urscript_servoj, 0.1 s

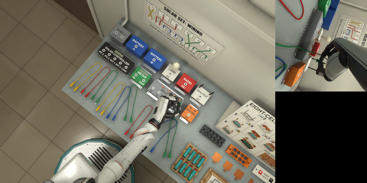R joints 1 20 122 1 -41 -61, 771 -22 101, 78 -52 -35, 55 84 -2, 0, tips 25 54 154, 27 78 156, 9 64 89, -14 61 79, -31 59 72. Torso joints 431. Base. Camera 496 43 1404, 12 11 -99, 71 -70 1
servoj([0.0119, 0.3576, 2.1234, 0.0094, -0.7233, -1.0601])
rq_move(255)
set_thumb([0.025, 0.054, 0.154])
set_index([0.027, 0.078, 0.156])
set_middle([0.009, 0.064, 0.089])
set_ring([-0.014, 0.061, 0.079])
set_little([-0.031, 0.059, 0.072])
set_torso([0.431])
set_base([0.000, 0.000, 0.0000])

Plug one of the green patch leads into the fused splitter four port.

servoj([0.0123, 0.3933, 2.1279, -0.0115, -0.7844, -1.0166])
set_thumb([0.026, 0.065, 0.149])
set_index([0.028, 0.069, 0.151])
set_ring([-0.015, 0.061, 0.079])
set_little([-0.030, 0.059, 0.072])
